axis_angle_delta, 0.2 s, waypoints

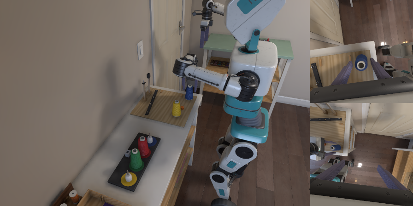R 367 -358 348, 0 0 -100, 0 -100 0, 128. L 389 -124 91, 0 -17 -99, -100 -2 0, 70. Base. Camera 88 1150 947, 33 -73 -60, -92 -39 -3

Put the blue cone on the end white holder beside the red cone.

right position: 0.0 0.0 0.0
left position: 0.0 0.0 0.0; rotation: 0.09 -0.96 0.26 0.1; gripper: 4.3
base: 0.0 0.0 0.0
